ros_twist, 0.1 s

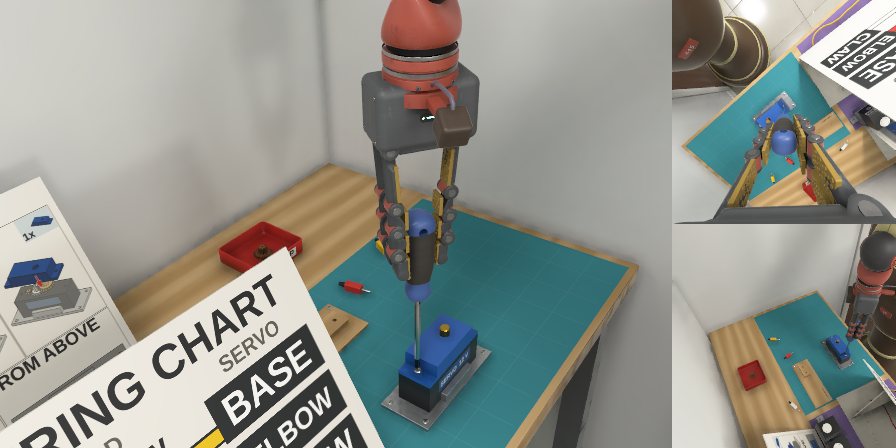R 493 77 222, -1 0 -100, 66 75 0, 31. Camera 238 565 613, 49 -68 -55, -83 -56 -5

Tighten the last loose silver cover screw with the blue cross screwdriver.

twist: {linear: {x: 0.000, y: 0.000, z: 0.000}, angular: {x: 0.04, y: 0.00, z: 2.18}}
gripper: {position: 0.022}
